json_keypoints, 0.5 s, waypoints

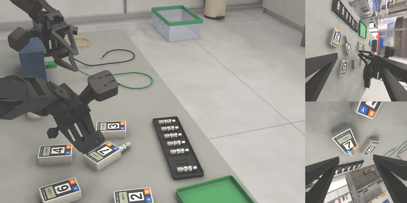R 351 -76 91, 51 40 -76, -17 91 37, 61. L 365 130 171, 25 -86 -46, -5 -48 88, 66. Camera 193 -730 561, 36 78 -51, 91 -40 2
{"right": {"points": [289.6, -124.4, 181.5, 358.1, -113.3, 75.6, 344.6, -39.3, 105.6]}, "left": {"points": [335.2, 232.6, 225.6, 362.8, 109.3, 208.7, 367.0, 150.6, 133.3]}}

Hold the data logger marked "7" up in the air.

{"right": {"points": [279.5, -106.2, 156.1, 374.4, -106.1, 72.3, 340.9, -32.3, 73.6]}, "left": {"points": [332.9, 231.9, 224.1, 371.7, 112.2, 203.5, 362.8, 153.2, 128.4]}}
